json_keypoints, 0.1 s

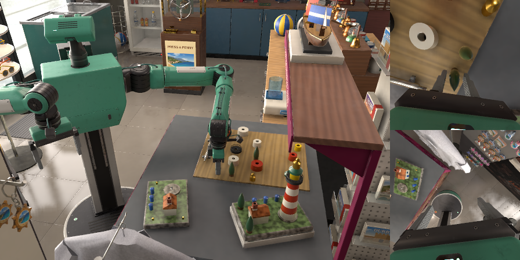R 565 -149 341, 0 1 -100, 19 -98 -1, 110. L 495 453 40, 0 0 -100, 90 -44 0, 41. Base. Camera 1501 -85 954, -78 33 -53, 41 91 -2
{"right": {"points": [564.7, -149.4, 461.4, 552.1, -84.9, 341.8, 577.4, -212.4, 341.0]}, "left": {"points": [495.1, 452.2, 159.6, 522.4, 439.1, 39.5, 467.5, 466.0, 39.7]}, "base": [0.0, 0.0, 0.000]}

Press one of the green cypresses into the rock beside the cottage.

{"left": {"points": [494.8, 452.5, 150.3, 522.5, 439.4, 30.3, 467.5, 466.2, 30.3]}}
